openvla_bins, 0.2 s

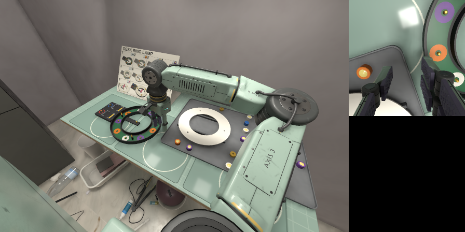R -60 40 595, 0 73 69, -70 -50 52, 38. Base. Head 28 43. Camera 520, 0 -73 -68

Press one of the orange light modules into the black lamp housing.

169 132 123 128 117 118 82 128 128 128 128 128
